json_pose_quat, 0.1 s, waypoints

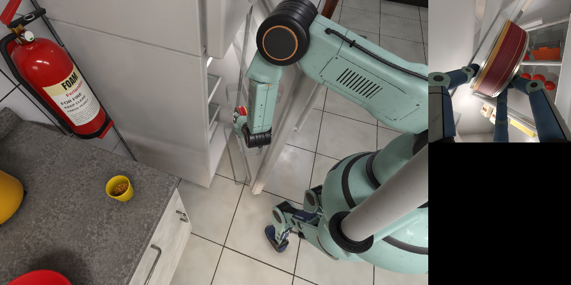R 434 181 707, 70 -20 -68, 26 97 -2, 26, tips 0 -43 145, 3 9 141, -7 9 142. Camera -58 523 1510, 47 -21 -86, -41 -91 0
{"arm": {"position": [0.434, 0.181, 0.707], "rotation": [0.395, 0.117, 0.909, -0.060], "gripper": 0.026, "thumb": [0.000, -0.043, 0.145], "index": [0.003, 0.009, 0.141], "middle": [-0.007, 0.009, 0.142]}}

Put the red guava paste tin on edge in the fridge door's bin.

{"arm": {"position": [0.442, 0.162, 0.705], "rotation": [0.398, 0.116, 0.908, -0.060], "gripper": 0.011, "thumb": [0.000, -0.007, 0.132], "index": [-0.022, -0.013, 0.114], "middle": [0.020, -0.012, 0.115]}}
